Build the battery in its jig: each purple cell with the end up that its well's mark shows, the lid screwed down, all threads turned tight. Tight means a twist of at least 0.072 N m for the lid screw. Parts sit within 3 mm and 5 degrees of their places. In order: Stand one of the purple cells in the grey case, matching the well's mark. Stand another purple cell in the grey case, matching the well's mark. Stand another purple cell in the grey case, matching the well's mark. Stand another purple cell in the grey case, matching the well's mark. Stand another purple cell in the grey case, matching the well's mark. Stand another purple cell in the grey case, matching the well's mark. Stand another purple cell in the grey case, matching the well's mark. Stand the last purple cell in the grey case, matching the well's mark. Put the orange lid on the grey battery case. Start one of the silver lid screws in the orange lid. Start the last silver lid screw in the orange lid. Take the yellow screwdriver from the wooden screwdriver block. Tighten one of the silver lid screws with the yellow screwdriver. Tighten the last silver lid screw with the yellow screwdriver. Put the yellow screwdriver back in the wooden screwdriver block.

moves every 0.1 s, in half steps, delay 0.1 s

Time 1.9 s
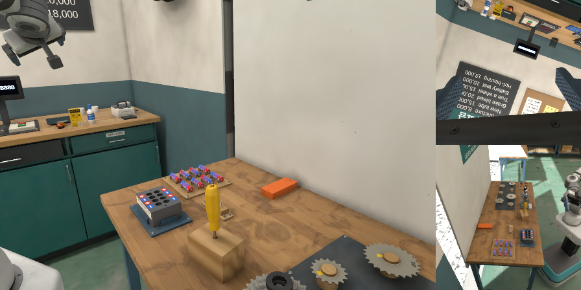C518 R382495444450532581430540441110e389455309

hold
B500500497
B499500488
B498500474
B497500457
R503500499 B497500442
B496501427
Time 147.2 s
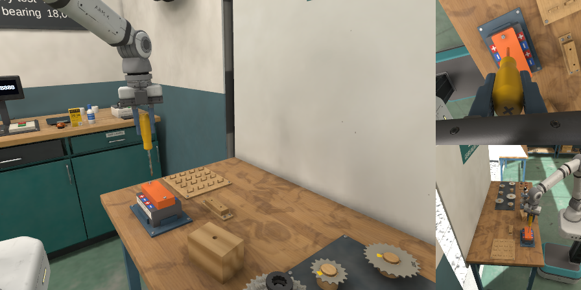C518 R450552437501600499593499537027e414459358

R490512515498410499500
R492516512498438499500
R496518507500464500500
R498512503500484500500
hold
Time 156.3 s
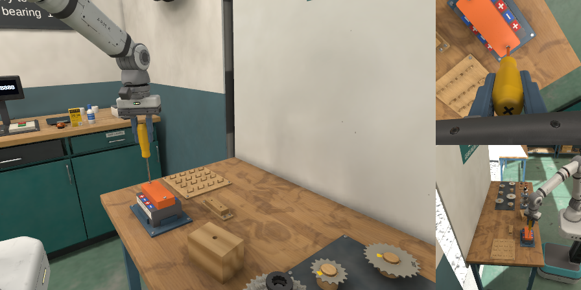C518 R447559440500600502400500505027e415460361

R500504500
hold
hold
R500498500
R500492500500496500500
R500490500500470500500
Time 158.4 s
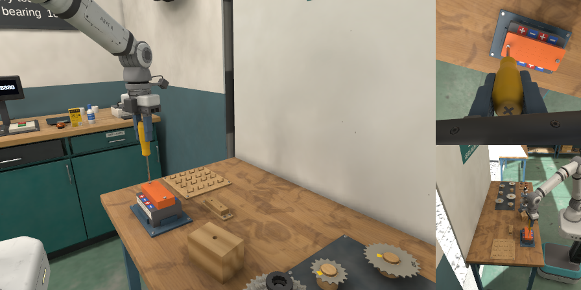C518 R447558440498600498589501454027e415461362

R500500500501376498500
R500498500500376500500
R500500500498376499500
R499500502499376497500
R497498501501376498500
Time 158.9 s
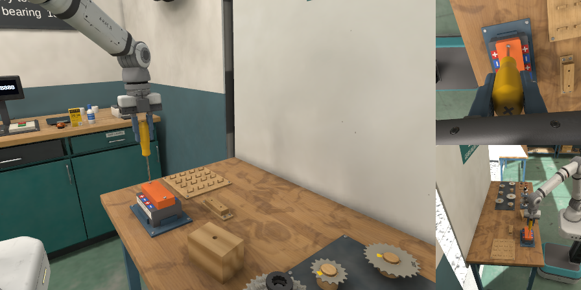C518 R447558440501600498582500557027e415461363

R500498500500380500500
R500498500500394500500
R500502500500414500500
R500506500500450500500
R501512498500486500500
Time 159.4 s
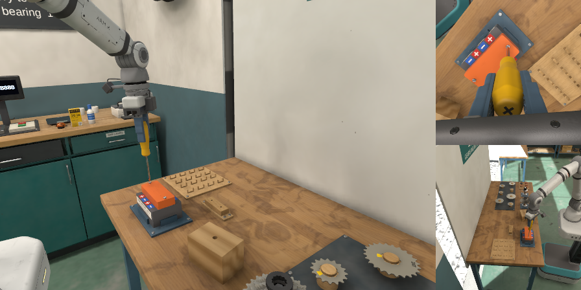C518 R447558440502600500505500600027e414460362

R500510500500528500500
R500506500500562500500
R500506500500594500500
R500504500500614500500
R500504500500624500500
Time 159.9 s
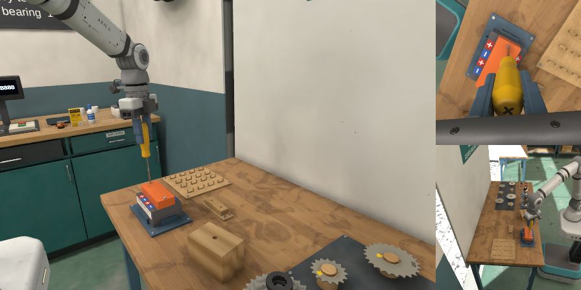C518 R447559440502600499548500588027e415461362

R500504500499624502500
R501504498501624503500
R501504498502626501500
R500504500500626500500
R500504500499626502500
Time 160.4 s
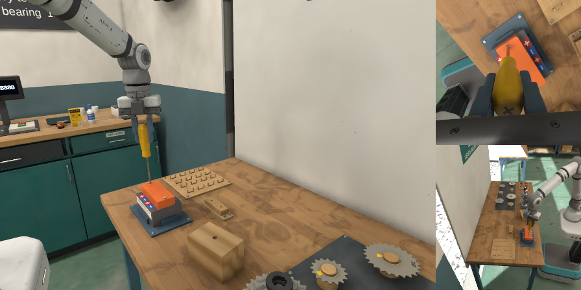C518 R447559440500600498600500499027e415461363

R500504500499626502500
R501504498500626500500
R500504500500626500500
R500504500499626502500
R501504498501626503500
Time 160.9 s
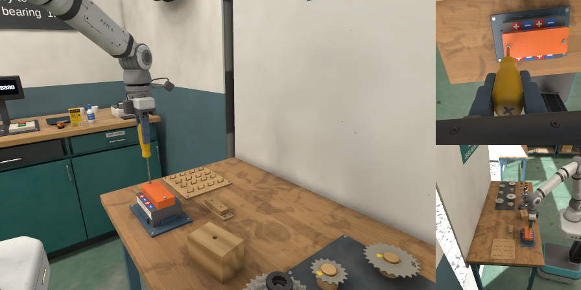C518 R447559440498600499545500411027e415461363

R501504498502624501500
R498504499500624500500
R500504500499626502500
R500504500499626502500
R500504500499626502500
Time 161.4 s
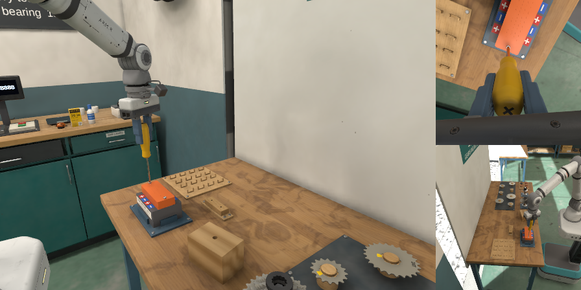C518 R447559440498600502443500418027e415460362

R500504500499626502500
R500504500499622502500
R500504500500608500500
R500504500500588500500
R500504500500554500500
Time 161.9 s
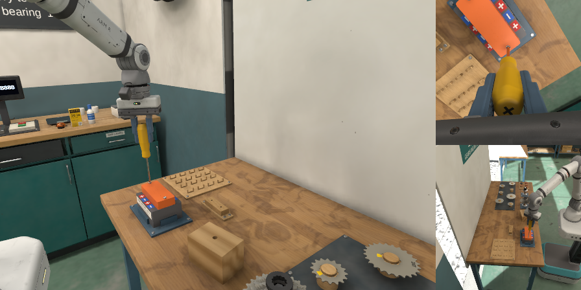C518 R447559440500600502400500505027e415460361

hold
hold
hold
R500498500
R500492500500496500500
R500490500500470500500
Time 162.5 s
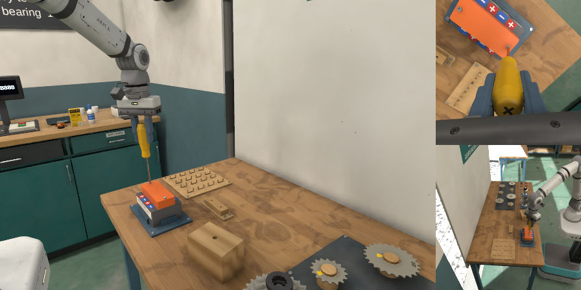C518 R447559440501600502402500520027e415460361

R500492500500438500500
R500498500500406500500
R500500500500388500500
R501500498501380498500
R501498498501378498500
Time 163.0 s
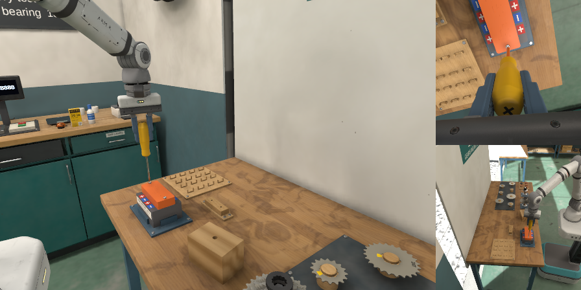C518 R447558440499600502418500443027e415460361

R500500500498376499500
R500500500498376499500
R500500500500376500500
R501498498500376500500
R500498500501376498500
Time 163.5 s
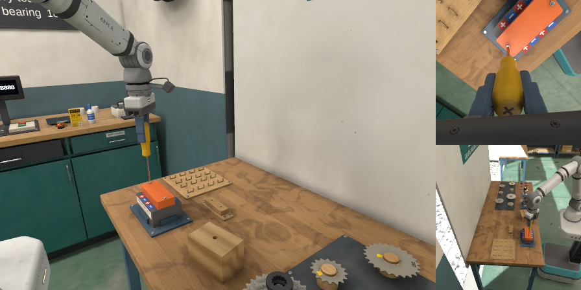C518 R447558440497600500501500400027e415461362

R499500502501376498500
R500500500501378498500
R500498500498378499500
R500498500498376499500
R500500500498376499500
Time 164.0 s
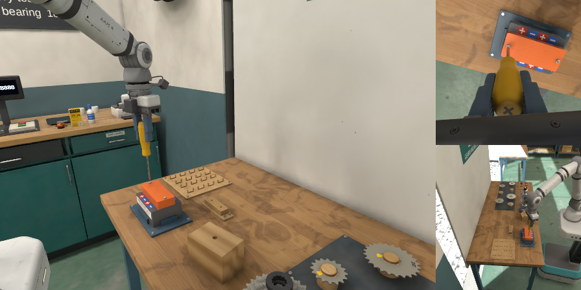C518 R447558440499600498589500454027e415461363

R500500500501376498500
R500500500501376498500
R500498500501376498500
R500498500498376499500
R500498500498376499500
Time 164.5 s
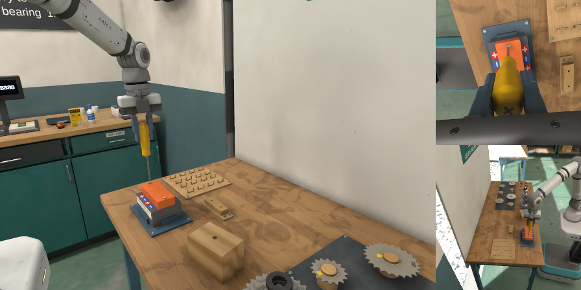C518 R447558440501600498582500557027e415461362

R497500501500380500500
R498500499501394498500
R500500500501414498500
R500506500500450500500
R500512500499486502500
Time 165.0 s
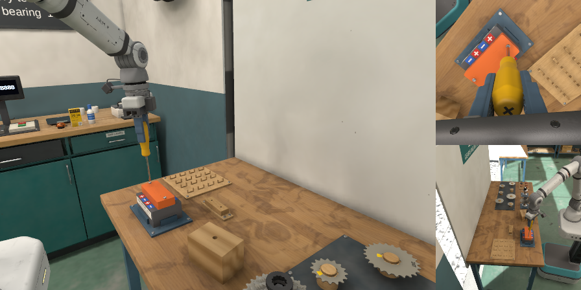C518 R447558440503600500505500600027e414460362

R500512500500528500500
R500506500500562500500
R500506500500594500500
R500504500499614502500
R501504498502624501500
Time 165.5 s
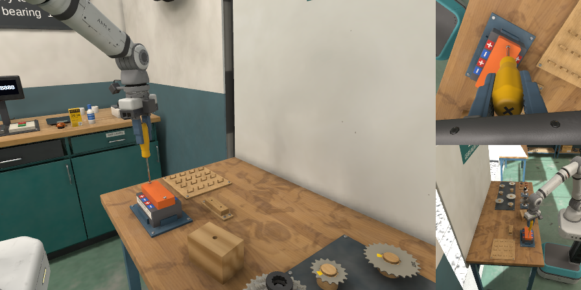C518 R447559440502600499548500588027e415461363

R501504498502624501500
R501504498499624502500
R500504500499626502500
R500504500499626502500
R500504500500626500500
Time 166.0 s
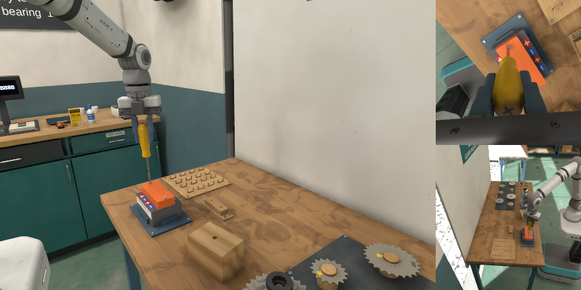C518 R447559440500600498600500499027e415461363

R500504500499626502500
R500504500499626502500
R501504498501626503500
R499504497502626501500
R498504499500626500500
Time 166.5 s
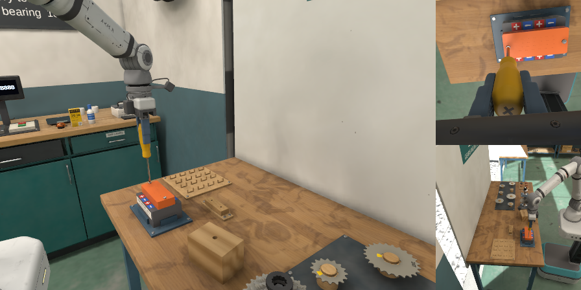C518 R447559440498600499545501411027e416461363

R500504500499624502500
R500504500499624502500
R500504500501626503500
R498504499500626500500
R500504500499626502500
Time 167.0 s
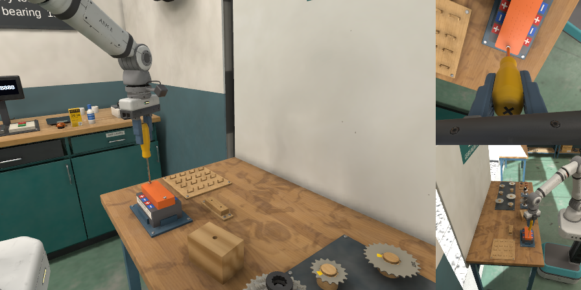C518 R447559440498600502443500418027e415460362

R500504500501626503500
R500504500501622503500
R500504500500608500500
R499504502500588500500
R500504500500554500500
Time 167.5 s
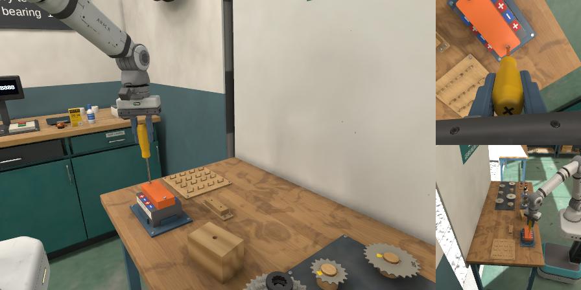C518 R447559440500600502400500505027e415460361

hold
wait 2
R500498500
R500492500500496500500
R500490500500470500500
R500492500500438500500
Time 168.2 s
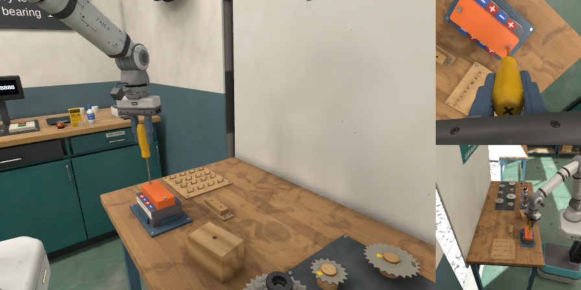C518 R447559440501600502402500519027e414460361

R500498500500406500500
R500500500498388499500
R501500498498380499500
R500498500500378500500
R500500500500376500500
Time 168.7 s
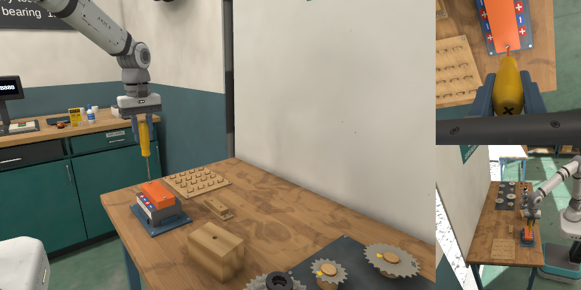C518 R447558440499600502418500443027e415460361

R501500498500376500500
R501500498500376500500
R500498500501376498500
R500498500501376498500
R500498500501376498500
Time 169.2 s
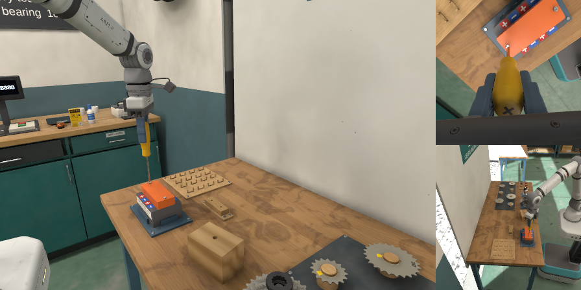C518 R447558440497600500512500401027e415461362

R502500501498378499500
R502500501498378499500
R500500500498376499500
R498498499501376498500
R498498499501376498500
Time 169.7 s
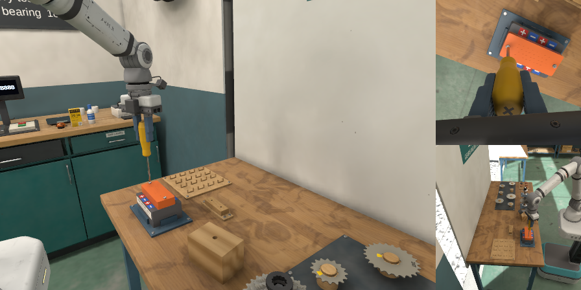C518 R447558440499600497593500464027e415461363

R499500502500376500500
R499500502498376499500
R500500500498376499500
R498498499501376498500
R500498500501380498500
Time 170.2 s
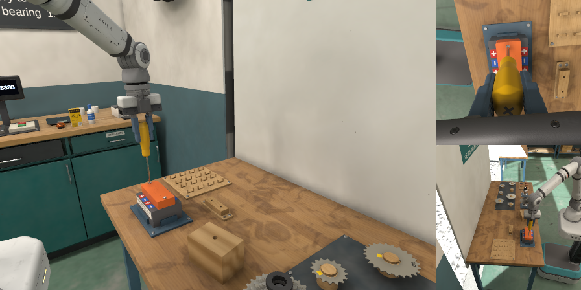C518 R447558440502600498575500566027e415461363

R500498500501394498500
R500500500500414500500
R500508500500450500500
R500514500500484500500
R500512500500526500500
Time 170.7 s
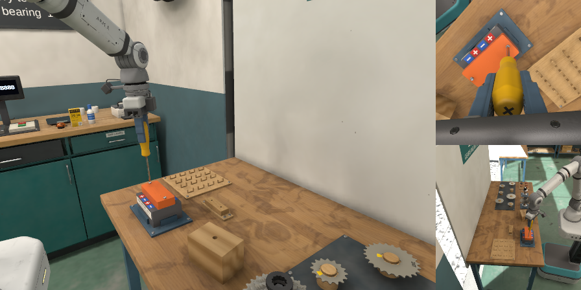C518 R447558440502600500503500600027e414460362

R500506500500558500500
R500506500499588502500
R500504500499606502500
R501504498500614500500
R501504498502616501500
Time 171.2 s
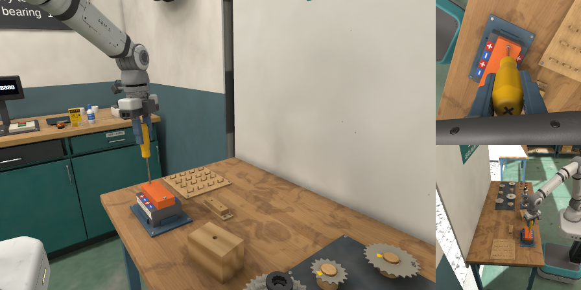C518 R447559440502600499554500584027e415461363

R501504498501616503500
R500504500499616502500
R500504500499616502500
R500504500500616500500
R500504500499616502500
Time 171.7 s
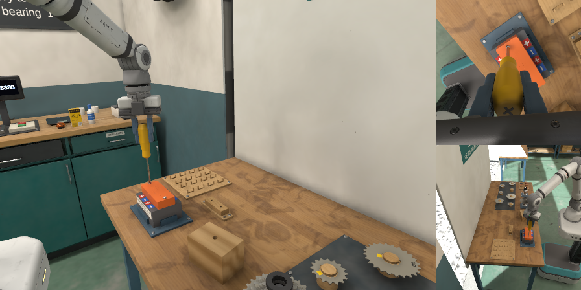C518 R447559440500600498600500501027e415461363

R500504500499616502500
R500504500499616502500
R499504497500616500500
R500504500500618500500
R500504500499614502500
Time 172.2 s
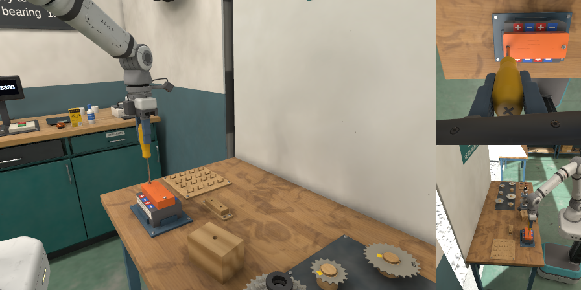C518 R447559440498600499554500416027e416461363

R500504500501600503500
R501504498502582501500
R498504499500550500500
R500504500
hold
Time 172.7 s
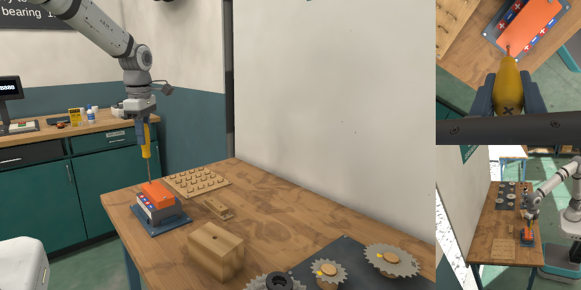C518 R447559440498600501481501402027e415461362

R500504500500502500500
hold
hold
R500498500
R501492498500496500500
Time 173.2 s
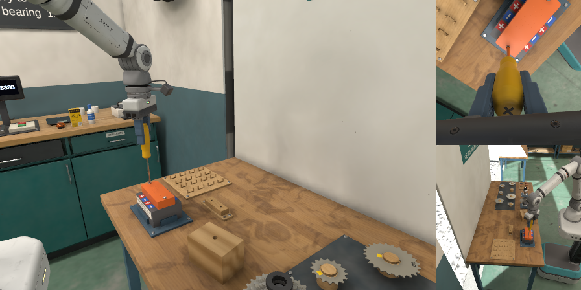C518 R447559440498600501479500402027e415461362

R501490498500472500500
R500492500500442500500
R500498500500414500500
R500500500500396500500
R500500500498388499500
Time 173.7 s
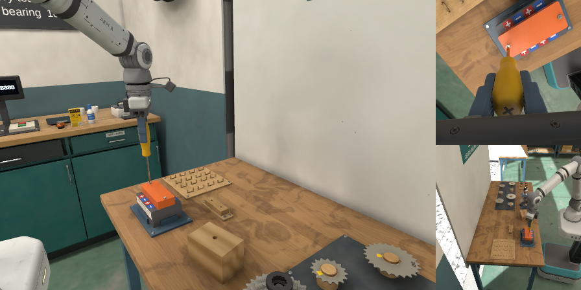C518 R447558440498600500534500406027e415461362

R502498501498386499500
R502500501500386500500
R500498500501386498500
R498500499501386498500
R497498501499386497500
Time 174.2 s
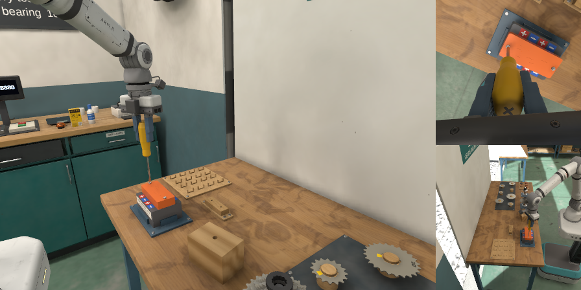C518 R447558440500600498597500478027e415461363

R500500500498386499500
R500498500500386500500
R500500500500386500500
R500498500501386498500
R500500500501386498500
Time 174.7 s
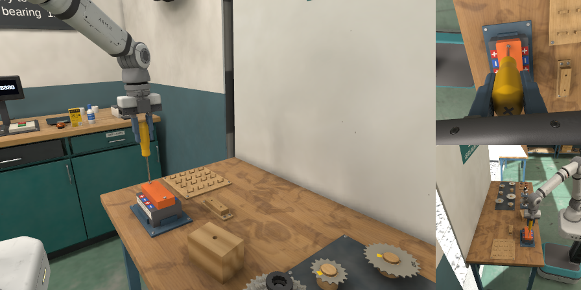C518 R447558440501600498578500563027e415461363

R500498500501388498500
R500500500498402499500
R498500499498420499500
R498508499500452500500
R500512500500486500500
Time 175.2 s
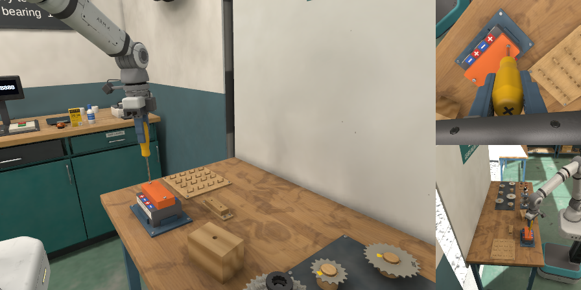C518 R447559440502600500503500600027e414460362

R500510500500528500500
R500506500500562500500
R500506500500592500500
R502504501499612502500
R502504501499622502500
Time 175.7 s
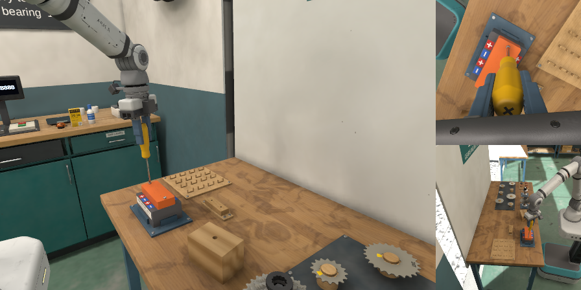C518 R447559440502600499547500588027e414461362

R501504498501624503500
R501504498502624501500
R500504500500622500500
R500504500499622502500
R500504500499624502500
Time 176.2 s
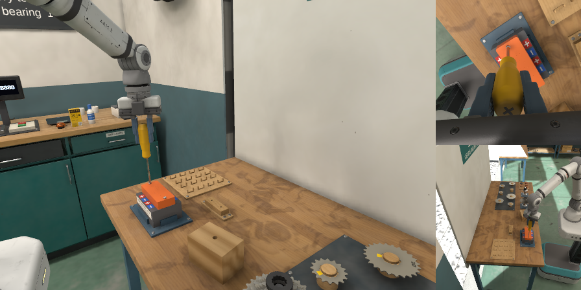C518 R447560440500600498600500502027e415461363

R501504498500624500500
R500504500499624502500
R500504500499622502500
R500504500499622502500
R498504499500624500500
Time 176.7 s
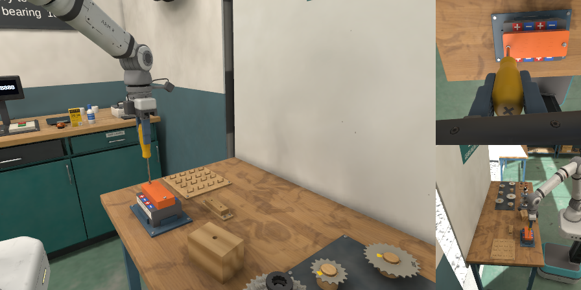C518 R447560440498600499551500414027e416461363

R498504499500624500500
R501504498501624503500
R500504500501624503500
R500504500499624502500
R498504499500622500500
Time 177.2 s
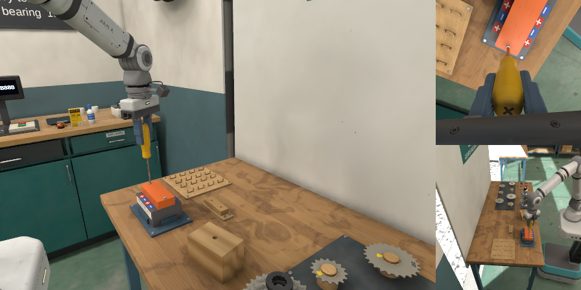C518 R447560440498600502449500414027e415461362

R500504500499622502500
R500504500501620503500
R500504500499608502500
R500504500500588500500
R500504500500552500500
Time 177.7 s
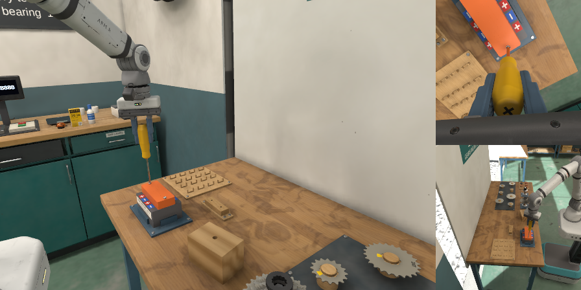C518 R447560440500600502400500495027e415460361

R500504500500522500500
hold
hold
R501484498
R506464494500500500500
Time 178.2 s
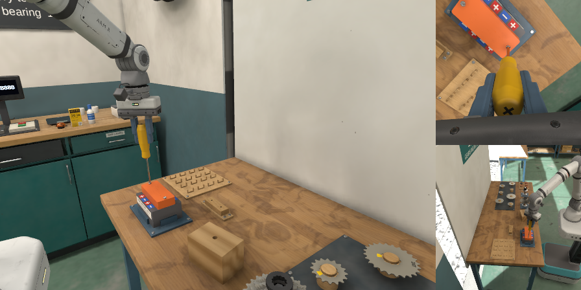C518 R447560440501600502401500510027e415460361

R529454481500486500500
R555464459500468500500
R577480443498446499500
R585488431498428499500
R585492424498416499500
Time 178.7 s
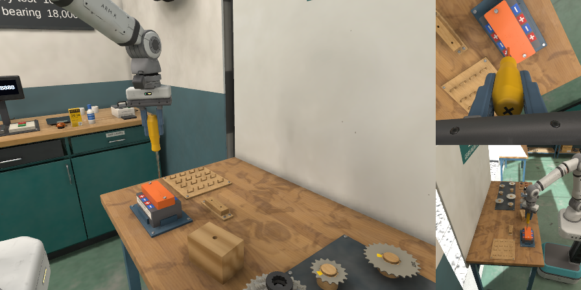C518 R461551430500600502403500476027e417458354

R583496418498412499500
R580500416497412498500
R575502413497412498500
R570506409498410499500
R567508407500410500500
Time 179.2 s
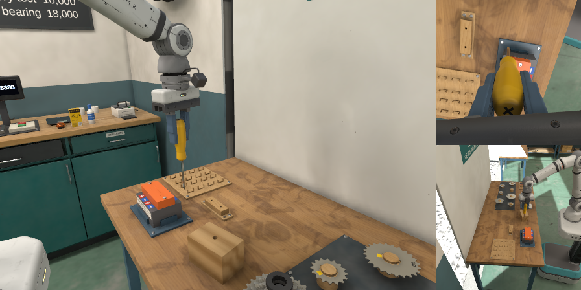C518 R481552408498600501447500415027e421457346

R562510404500410500500
R557512401498412499500
R550518399498418499500
R545524403498428499500
R534530425498448499500
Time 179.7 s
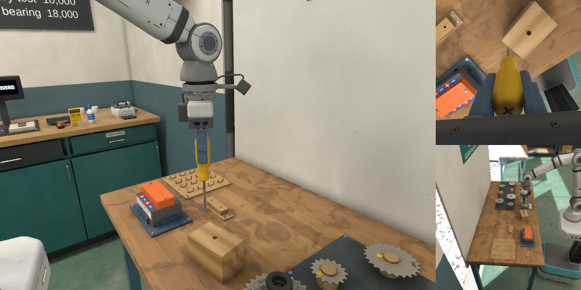C518 R494555386497600500511500401027e424456340

R520532451498468499500
R508522477
R503508492500496500500
R500500500
hold
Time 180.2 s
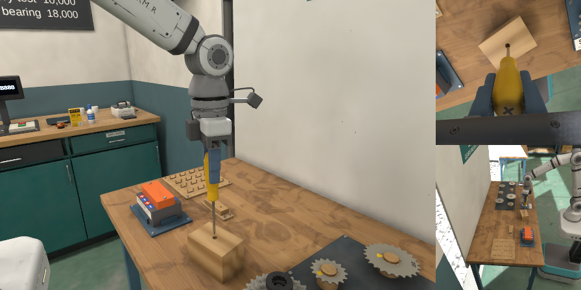C518 R497560376498600499531500405027e427456338

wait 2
R502506501
R502516501500498500500
R502530501
R500540500
R500548500
